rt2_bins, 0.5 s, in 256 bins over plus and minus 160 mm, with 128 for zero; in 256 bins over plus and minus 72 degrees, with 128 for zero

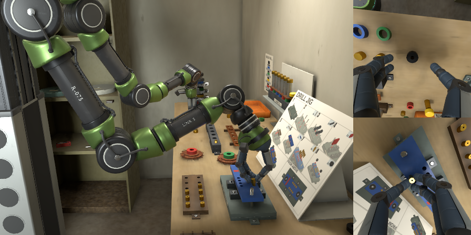R 603 -143 87, 1 -3 -100, -87 50 -2, 2, tips 0 -12 145, 12 11 147, -12 3 145. L 485 655 58, 1 0 -100, 4 100 0, 77, tips 0 48 145, 12 -47 147, -12 -47 146. Base. Camera 372 -987 531, 2 96 -29, 100 -3 -4

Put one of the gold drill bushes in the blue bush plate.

0 130 127 127 132 134 128 255 128 128 128 128 128 128 128 128 128 128 128 128 128 128 128 98 128 128 128 128 128 128 128 128 128 128 128 128
